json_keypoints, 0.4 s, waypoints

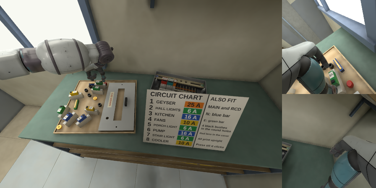R 470 -547 409, 0 0 -100, 87 -49 0, 119, tips 21 -14 152, 30 130 154, 6 130 155. L 724 331 98, 0 0 -100, -7 -100 0, 38, tips 21 -18 154, 21 -98 155, 9 -55 93. Base. Head 3 52. Camera 197 4 623, 62 3 -79, 5 -100 0
{"right": {"points": [469.8, -547.5, 529.4, 409.4, -513.0, 409.4, 530.3, -581.7, 409.3], "thumb": [21.3, -13.6, 151.9], "index": [29.9, 129.6, 153.6], "middle": [5.8, 130.3, 154.5]}, "left": {"points": [724.3, 331.4, 218.1, 721.8, 302.4, 98.2, 726.0, 360.0, 98.1], "thumb": [21.2, -18.3, 153.5], "index": [21.3, -98.4, 154.7], "middle": [8.9, -54.5, 92.7]}, "base": [0.0, 0.0, 0.000], "head": [0.051, 0.903]}

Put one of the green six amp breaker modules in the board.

{"right": {"points": [470.1, -547.1, 529.3, 409.6, -513.0, 409.3, 530.5, -581.6, 409.4], "thumb": [21.2, -13.5, 151.9]}, "left": {"points": [724.4, 331.3, 193.5, 722.6, 309.6, 73.6, 725.7, 352.4, 73.5], "thumb": [21.2, -27.9, 152.5], "index": [21.7, -86.5, 153.8], "middle": [8.9, -54.7, 92.1]}, "base": [0.0, 0.1, 0.000]}
